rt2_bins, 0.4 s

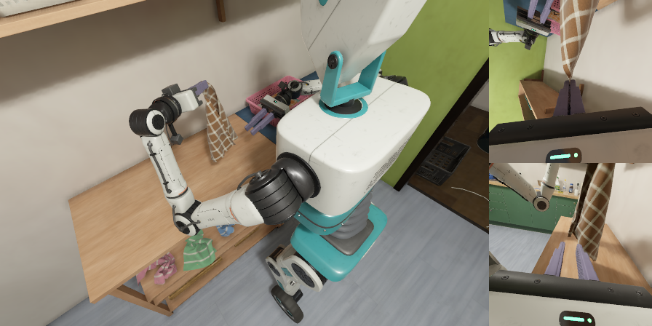R 424 -18 187, 4 96 -28, 100 -4 0, 26. L 475 119 425, 47 -86 -19, 81 50 -31, 2. Base. Camera -118 419 773, 54 -38 -75, -66 -75 -9

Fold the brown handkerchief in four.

0 128 128 128 128 128 128 202 128 128 128 128 128 128 255 128 128 128
